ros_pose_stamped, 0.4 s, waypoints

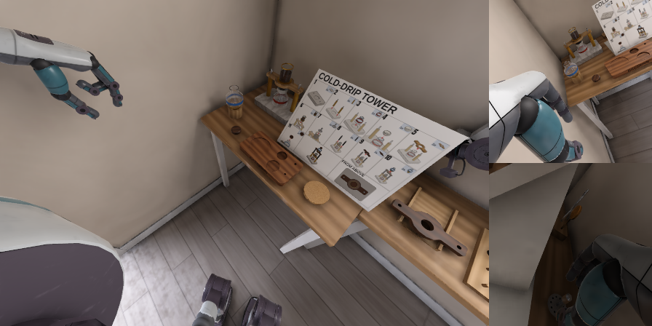R 769 -360 53, 24 2 -97, 72 67 19, 49, tips 22 23 153, 29 93 155, 6 93 155. L 420 479 293, 0 0 -100, -94 35 0, 22, tips 21 -29 154, 22 -87 155, 9 -55 93. Base. Camera 220 25 555, 52 19 -83, 35 -94 0
right_pose: {position: {x: 0.7694, y: -0.3596, z: 0.0532}, orientation: {x: 0.403, y: 0.907, z: 0.060, w: 0.105}}
right_gripper: {position: 0.0492}
right_thumb: {thumb_x: 0.0216, thumb_y: 0.0231, thumb_z: 0.1535}
right_index: {index_x: 0.0295, index_y: 0.0928, index_z: 0.1547}
right_middle: {middle_x: 0.0058, middle_y: 0.0926, middle_z: 0.1546}
left_pose: {position: {x: 0.4197, y: 0.4789, z: 0.2929}, orientation: {x: -0.571, y: 0.821, z: 0.000, w: 0.001}}
left_gripper: {position: 0.0216}
left_thumb: {thumb_x: 0.0213, thumb_y: -0.0288, thumb_z: 0.1536}
left_index: {index_x: 0.0222, index_y: -0.0870, index_z: 0.1550}
left_middle: {middle_x: 0.0090, middle_y: -0.0546, middle_z: 0.0930}
base: {forward: 0.0000, left: 0.0000, turn_left: 0.000}

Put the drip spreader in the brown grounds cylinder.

right_pose: {position: {x: 0.7691, y: -0.3587, z: 0.0412}, orientation: {x: 0.404, y: 0.907, z: 0.060, w: 0.105}}
right_gripper: {position: 0.0326}
right_thumb: {thumb_x: 0.0216, thumb_y: 0.0319, thumb_z: 0.1535}
right_index: {index_x: 0.0295, index_y: 0.0829, index_z: 0.1547}
right_middle: {middle_x: 0.0058, middle_y: 0.0841, middle_z: 0.1547}
left_pose: {position: {x: 0.4194, y: 0.4790, z: 0.2927}, orientation: {x: -0.571, y: 0.821, z: 0.000, w: 0.001}}
left_gripper: {position: 0.0212}
left_thumb: {thumb_x: 0.0219, thumb_y: -0.0290, thumb_z: 0.1536}
left_index: {index_x: 0.0229, index_y: -0.0865, index_z: 0.1550}
left_middle: {middle_x: 0.0090, middle_y: -0.0547, middle_z: 0.0932}
base: {forward: -0.0001, left: -0.0001, turn_left: 0.000}
